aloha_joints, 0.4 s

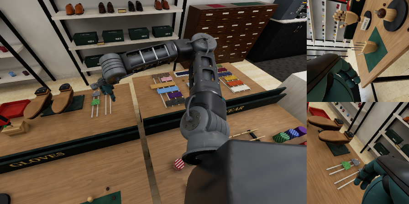R joints 36 106 -28 131 -110 78 -103, 422 -458 1123, 1 1 -100, 76 -65 0, 56, tips 15 11 124, 24 82 125, 6 82 125, -10 41 66. L joints 66 86 -82 102 57 -21 -26, 588 513 985, 53 48 -70, -67 74 -1, 58, tips 15 -10 124, 21 -83 125, 4 -83 125, -12 -84 122. Torso joints 369. Base. Head -85 49. Camera 167 -78 1531, 6 -66 -75, -100 -9 0
[1.160, 1.509, -1.436, 1.783, 1.003, -0.375, -0.459, 0.60, 0.015, -0.010, 0.124, 0.021, -0.083, 0.125, 0.004, -0.083, 0.125, -0.012, -0.084, 0.122, 0.636, 1.848, -0.494, 2.279, -1.917, 1.358, -1.797, 0.58, 0.015, 0.011, 0.124, 0.024, 0.082, 0.125, 0.006, 0.082, 0.125, -0.010, 0.041, 0.066, 0.369, 0.000, 0.000, 0.000, -1.483, 0.851]

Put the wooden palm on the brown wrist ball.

[1.159, 1.510, -1.436, 1.785, 1.001, -0.372, -0.458, 0.59, 0.015, -0.010, 0.124, 0.021, -0.083, 0.125, 0.004, -0.083, 0.125, -0.012, -0.084, 0.122, 0.634, 1.845, -0.491, 2.280, -1.919, 1.364, -1.797, 0.58, 0.015, 0.011, 0.124, 0.024, 0.082, 0.126, 0.006, 0.082, 0.125, -0.010, 0.041, 0.066, 0.369, 0.000, 0.000, -0.188, -1.483, 0.851]
